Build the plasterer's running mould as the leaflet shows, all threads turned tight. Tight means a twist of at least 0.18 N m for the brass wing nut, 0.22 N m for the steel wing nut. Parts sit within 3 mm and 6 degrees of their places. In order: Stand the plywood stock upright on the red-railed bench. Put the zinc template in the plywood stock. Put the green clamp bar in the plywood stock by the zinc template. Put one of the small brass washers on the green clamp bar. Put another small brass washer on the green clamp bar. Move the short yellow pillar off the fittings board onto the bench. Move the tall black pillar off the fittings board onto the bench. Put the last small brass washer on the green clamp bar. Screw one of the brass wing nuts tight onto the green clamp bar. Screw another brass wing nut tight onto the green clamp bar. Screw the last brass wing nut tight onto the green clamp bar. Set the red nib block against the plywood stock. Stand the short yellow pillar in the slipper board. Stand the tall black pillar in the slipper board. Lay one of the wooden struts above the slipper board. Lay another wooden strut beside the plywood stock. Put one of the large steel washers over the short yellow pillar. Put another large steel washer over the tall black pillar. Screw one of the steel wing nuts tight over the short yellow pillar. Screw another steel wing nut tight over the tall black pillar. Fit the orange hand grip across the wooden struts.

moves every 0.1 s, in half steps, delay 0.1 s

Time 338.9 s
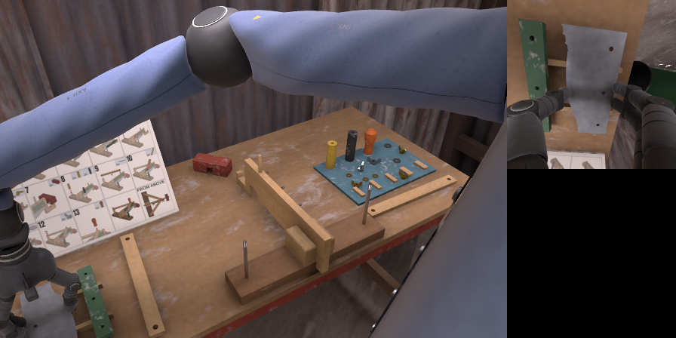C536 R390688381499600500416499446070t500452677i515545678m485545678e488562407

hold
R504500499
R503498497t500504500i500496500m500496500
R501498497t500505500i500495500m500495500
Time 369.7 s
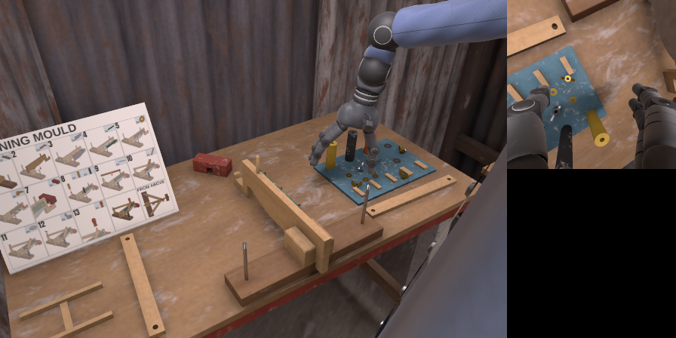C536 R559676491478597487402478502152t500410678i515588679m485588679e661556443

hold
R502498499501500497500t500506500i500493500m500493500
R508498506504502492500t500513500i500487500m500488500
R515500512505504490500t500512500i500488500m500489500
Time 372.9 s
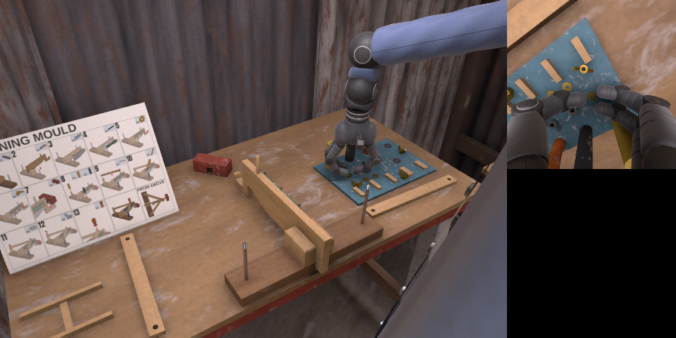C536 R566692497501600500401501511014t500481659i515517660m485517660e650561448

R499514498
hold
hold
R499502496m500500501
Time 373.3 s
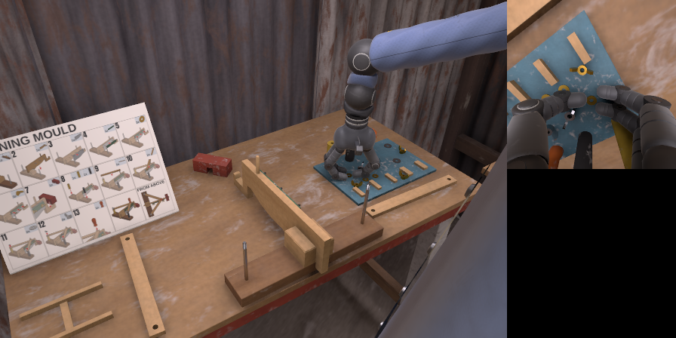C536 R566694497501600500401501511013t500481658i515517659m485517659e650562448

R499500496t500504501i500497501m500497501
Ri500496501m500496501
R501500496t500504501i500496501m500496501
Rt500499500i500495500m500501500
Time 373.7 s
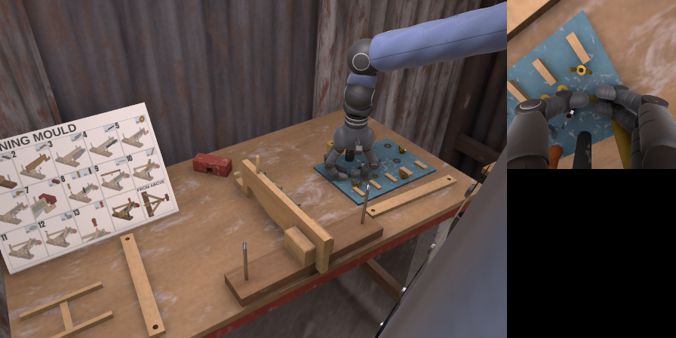C536 R566694497501600500401501511006t500485659i515513660m485514660e650562448

Ri500495500m500501500
Ri500495500m500502500
Ri500496501
Rt500501500i500501500m500499500
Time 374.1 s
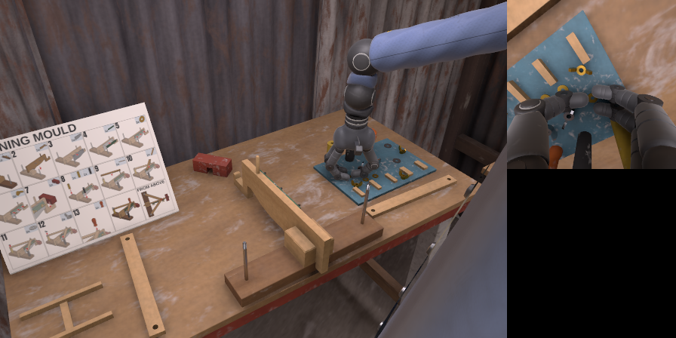C536 R566694497501600500401501511005t500484658i515508659m485515659e650562448

Rt500504499i500500499m500497499
hold
hold
Rt500502500i500499500m500498500
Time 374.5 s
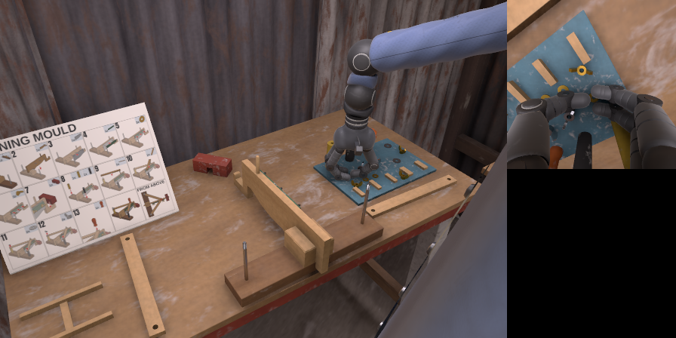C536 R566694497501600500401501511000t500488657i515508658m485512658e650562448

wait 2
Rt500501500i500499500m500499500
R501496497m500499500
R501486497t500501500i500499500
R499472496498502501500i500499500m500499500
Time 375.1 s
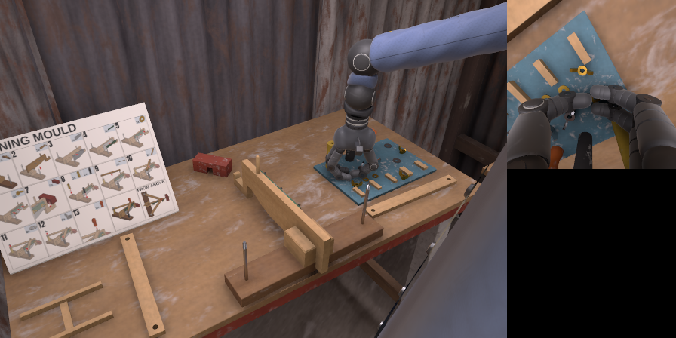C536 R566693497501600500401501511000t500489657i515507658m485510658e650562448

R494460489496506506500t500501500i500499500m500499500
R487456481490512514500i500499500m500499500
R477458457480524528500t500501500i500499500m500499500
R464462438468534543500i500499500
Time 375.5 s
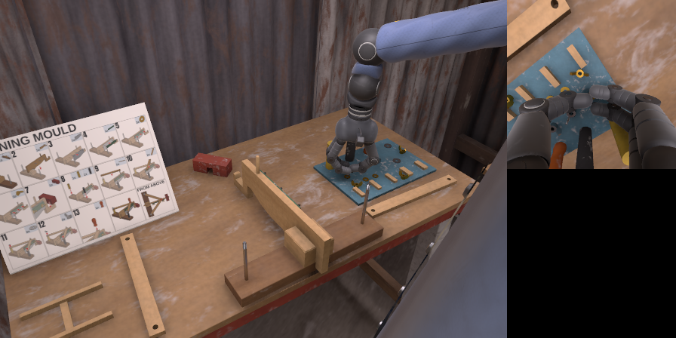C536 R562684491486599491404488525000t500490657i515506658m485509658e657560445

R461470429458540549500t500501500i500499500m500499500
R459476430449542549500i500499500e561518462
R458482432445540549500e550524466
R465486442450532540500t500501500i500498500m500499500
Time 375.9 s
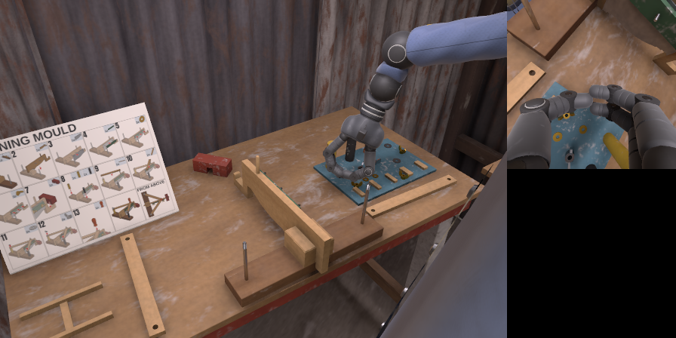C536 R552680476449580468423474558000t500491657i515505659m485508658e670563437

R485492469472516522500
R495496491491506510500
hold
Rt500502499m500499500
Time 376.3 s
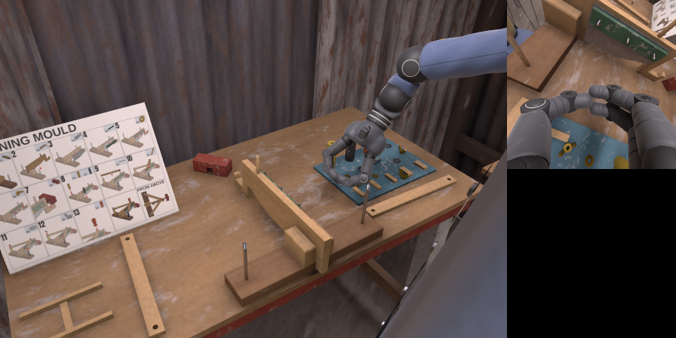C536 R550679474442574465428474564000t500491657i515505659m485508658e673565435

hold
R499484498502500499500t500500499i500501500m500500501
R499466498502498499500t500495501i500506501m500505502
R502450499514486497500t500491502i500511501m500509502
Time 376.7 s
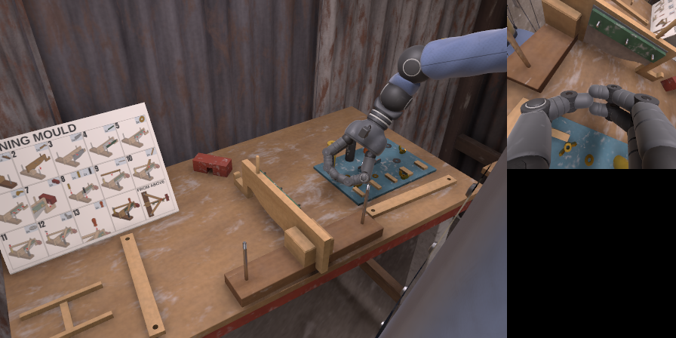C536 R550676474442574465428473564000t500490657i515506659m485508659e674564434

R504442505530472496500t500491502i500511501m500509501
R506450517542458494500
R513472531545450491500m500503500
R517494538544446487500t500499500
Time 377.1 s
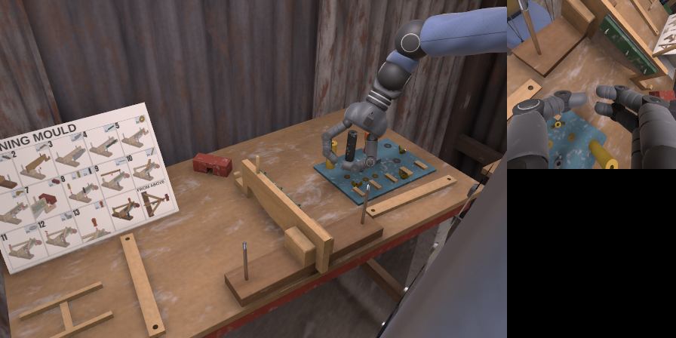C536 R553667479456586474411463526013t500481659i515517660m485517660e673558436

R518508540543442485500
R517518537541440484500e452484532
R516522533538438483500
R516524533535438479500
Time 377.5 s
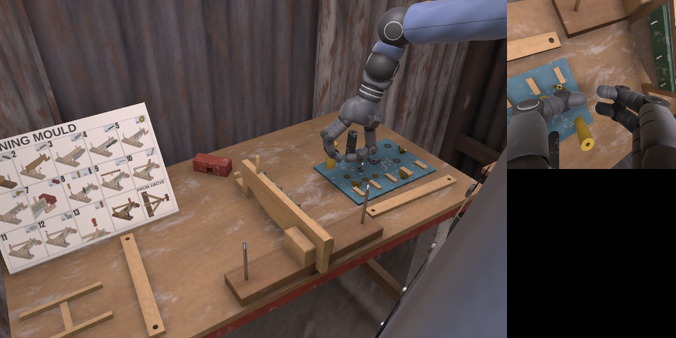C536 R558672488476596485407473475014t500481659i515517660m485517660e665555442

R514526533530438477500
R514532533528440476500
R514534533524442477500
R514534527519452481500
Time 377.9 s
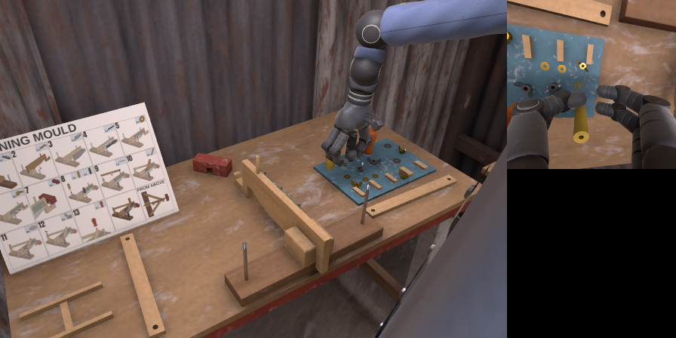C536 R561678495494600495422492438014t500481659i515517660m485517660e654555447

R510532518512468485500
R507522508507484491500
R503510501
R499500498
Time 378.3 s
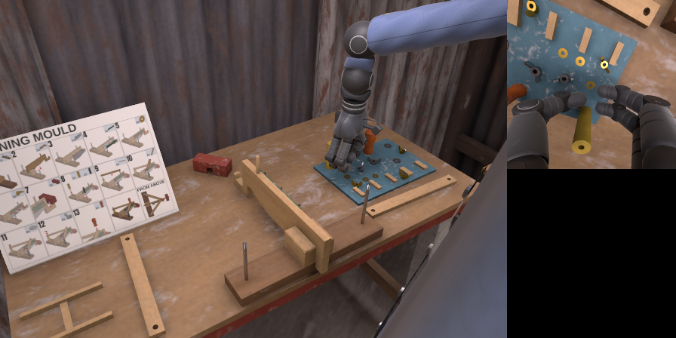C536 R563684498501600500432501426014t500481659i515517660m485517660e649556449

R499496496500500500500
hold
hold
R500508500e491504503
R501526502e485508505
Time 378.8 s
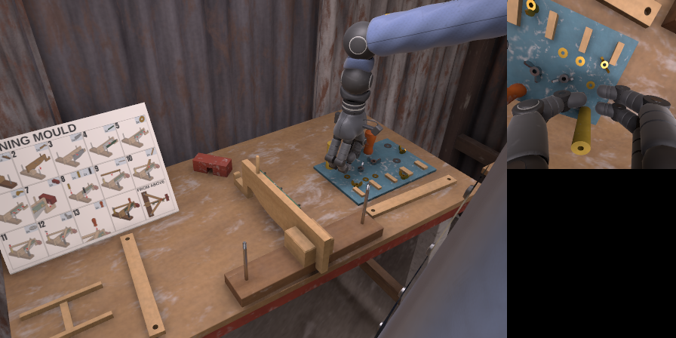C536 R563684498501600500433500426014t500481659i515517660m485517660e649556449

R500536500
R499538498
R499528498
R499520496502498499500
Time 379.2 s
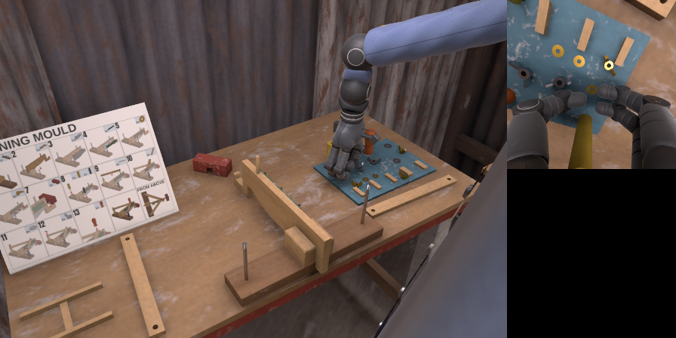C536 R563693499501600500433501426014t500481659i515517660m485517660e646559450

R499512496
hold
hold
R501502497i500501501
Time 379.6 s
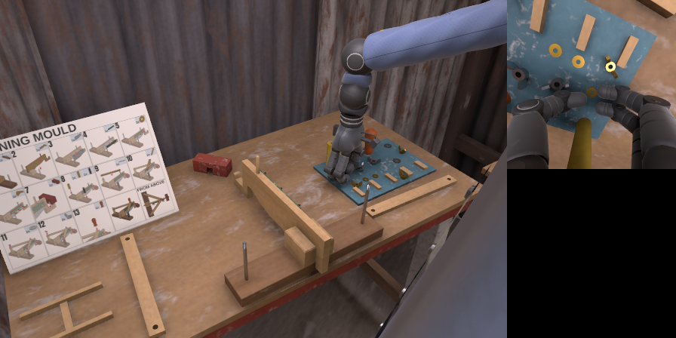C536 R563694499501600500433501426013t500481658i515517660m485517660e646560450

R501500497t500504501i500497501m500497501
Rt500505501i500496501m500496501
Rt500505500i500495500m500495500
R501500496t500499500i500499500m500495500
Rm500495500
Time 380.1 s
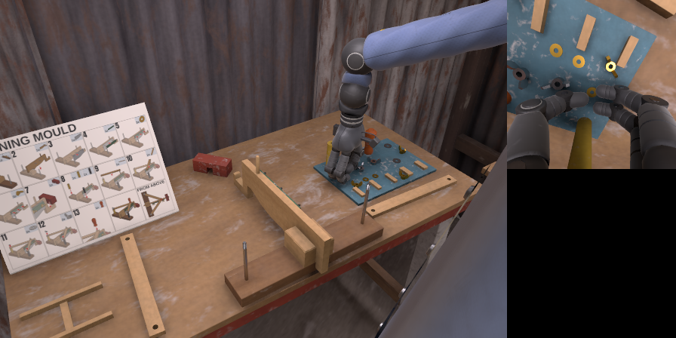C536 R563694499501600500433501426007t500484659i515516661m485512660e646560450

Ri500500499m500495500
Rt500501500i500499500m500501500
Rt500503498i500498499m500501499
Rt500504498i500497499
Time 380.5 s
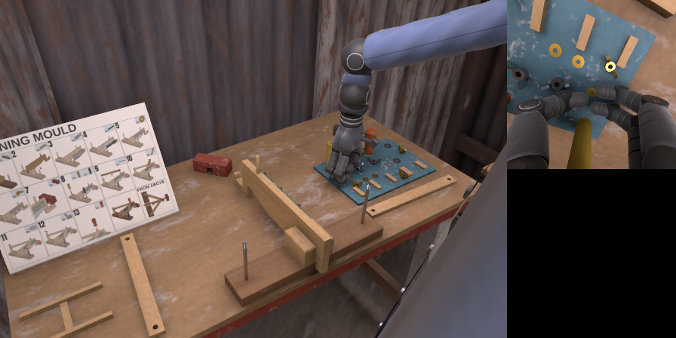C536 R563694499501600500433501426006t500484658i515515660m485510659e646560450

Rm500499499
hold
hold
R499486496
R499472496499500503500
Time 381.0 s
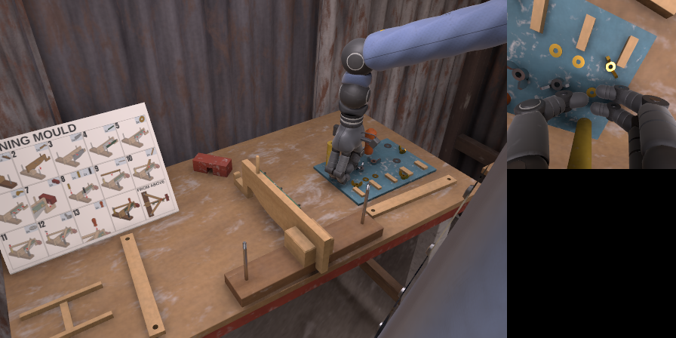C536 R563692499501600500433501426006t500484658i515516660m485509659e646559450

R494460489496500508500
R490454476491500516500
R475456453478500535500
R460458433468498553500
